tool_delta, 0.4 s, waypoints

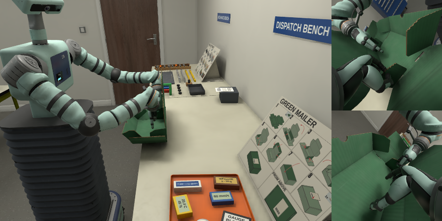R -87 529 1036, 4 100 -1, 6 1 100, 51, tips 15 -7 103, 15 76 107, 5 37 62. L -67 535 1180, 14 99 0, -2 0 100, 0, tips 16 -35 89, 16 -47 91, 5 -37 53. Base. Camera 585, -2 41 91, 100 5 0

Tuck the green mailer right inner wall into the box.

R512449429492505524509t498496501i498513497m501500500 L501501503500500500500t502481486i504518487m500500500 B500500500
